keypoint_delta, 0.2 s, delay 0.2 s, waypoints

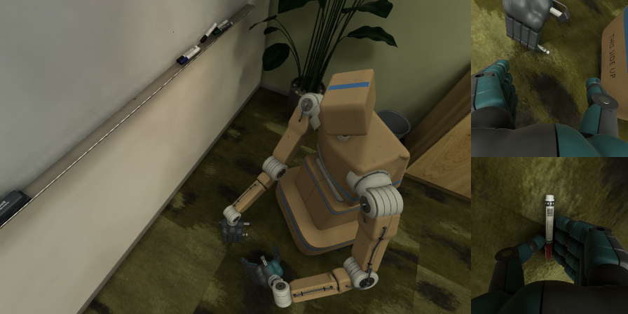R 1 1450 449, 2 100 -6, -5 -6 -100, 21, tips 0 -24 180, 43 23 183, 14 23 183, -14 23 183, -43 23 183. L 150 1309 273, -20 72 66, 88 -17 45, 156, tips 0 93 180, 43 -90 184, 14 -90 184, -14 -90 184, -43 -90 184. Camera 1478, 1 82 57, 100 -1 0

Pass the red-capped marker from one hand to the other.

R500497501500500513499499486t500491501i500504500m500504500r500504500l500504500 L501500500498502500499499498t500500500i500500500m500500500r500500500l500500500
